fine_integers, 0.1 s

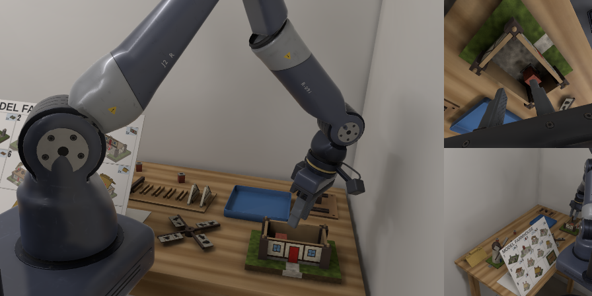R 368 -327 913, 7 24 -97, -95 31 1, 38. Base. Camera -396 -392 1305, 90 29 -32, 32 -94 6
36751,-32724,91299,-17237,23731,2271,3824,0,0,0

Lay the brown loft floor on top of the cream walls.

38536,-32585,91118,-15051,24796,2135,3824,15,22,3
